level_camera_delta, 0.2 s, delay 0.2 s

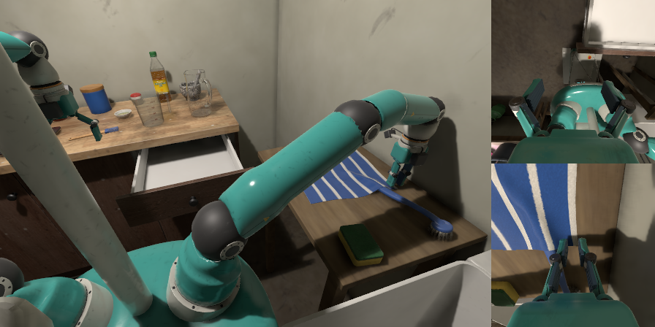R 449 484 558, -2 100 0, 99 2 16, 19. L -477 285 544, 0 100 0, 96 0 27, 96. Camera 1367, -3 57 82, 100 6 0

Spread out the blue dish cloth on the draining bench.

R501515500499500501503 L500500500
